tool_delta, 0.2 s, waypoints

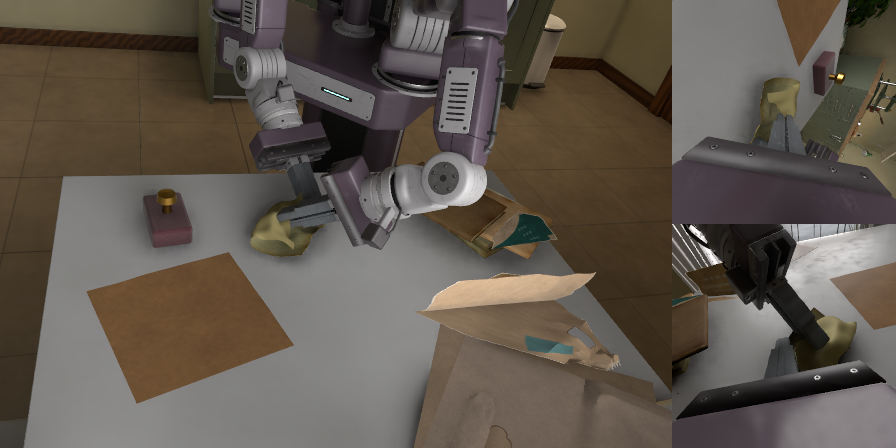R 56 541 719, 45 55 -71, -85 0 -53, 0. L 14 531 696, -74 59 33, -54 -81 24, 2. Camera 559, 10 61 79, 99 -16 0

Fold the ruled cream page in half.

R497500501500499500500 L498491507500499501499
